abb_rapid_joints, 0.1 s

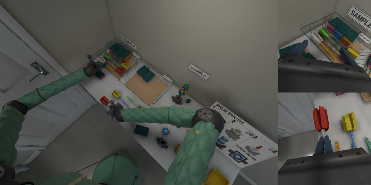R joints 84 14 -126 111 10 -29 -101, 571 214 79, 22 70 -68, 95 -30 0, 6. L joints 29 54 -41 101 9 -59 -114, 867 482 150, 78 27 -57, 33 -95 0, 107. Torso joints 791. Base. Camera 399 -142 1040, 36 20 -91, 43 -90 -3
T_ROB_R: MoveAbsJ [83.8,13.9,-126.3,111.4,9.6,-28.7,-101.3], vmax, fine, tool0;
T_ROB_R: g_MoveTo 5.7;
T_ROB_L: MoveAbsJ [29.0,53.8,-41.4,101.1,9.3,-59.0,-114.0], vmax, fine, tool0;
T_ROB_L: g_MoveTo 106.6;
Set_torso [791.2];
Set_base [0.0,0.0,0.0];

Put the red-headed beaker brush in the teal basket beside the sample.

T_ROB_R: MoveAbsJ [82.7,15.2,-123.7,113.2,10.7,-37.2,-97.7], vmax, fine, tool0;
T_ROB_R: g_MoveTo 0.0;
